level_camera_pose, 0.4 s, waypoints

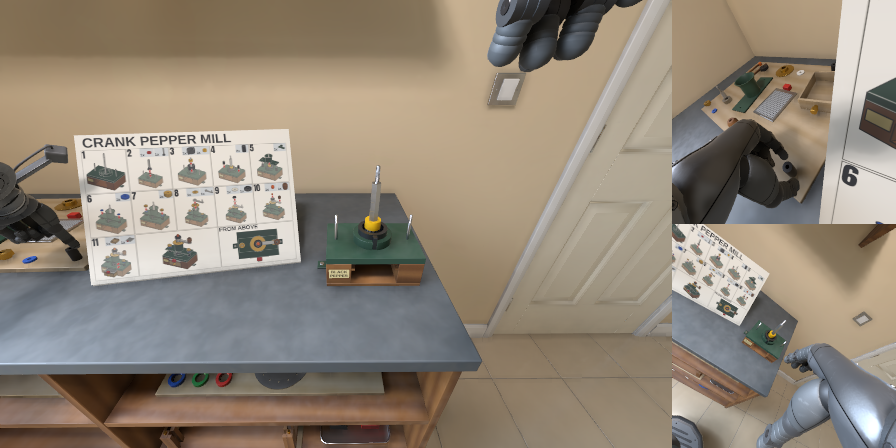R 89 -18 89, 0 100 -3, 0 3 100, 96, tips 15 -12 123, 21 106 124, 4 106 125, -13 107 122, -28 104 102. L -572 300 431, 13 97 22, 87 0 -49, 16, tips 15 -25 125, 15 -68 125, 7 -44 74, -10 -40 66, -21 -40 59. Base. Head 0 17. Camera 368, 0 52 86, 100 0 0
R522496272500600497500503600096t500500500i500500500m500500500r500500500l500500500 L357575358513597522587500451016t500500500i500500500m500500500r500500500l500500500 B500500500 E500500

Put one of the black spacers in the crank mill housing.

L354581358513597522587500451016t500501500l499500500 E500501
